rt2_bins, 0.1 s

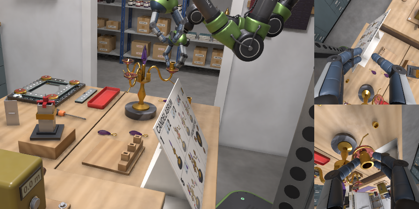R 475 253 251, -20 36 -91, -98 -6 19, 29, tips 0 -24 145, 12 22 146, -12 22 147. L 287 545 431, -48 23 -85, 57 81 -11, 22, tips 0 20 146, 12 -19 147, -12 -19 147. Base. Camera -289 1292 602, 58 -72 -39, -75 -65 9

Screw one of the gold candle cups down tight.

0 128 129 128 128 127 163 199 128 128 128 128 128 128 128 128 128 128 128 128 128 128 128 210 128 128 128 128 128 128 128 128 128 128 128 128
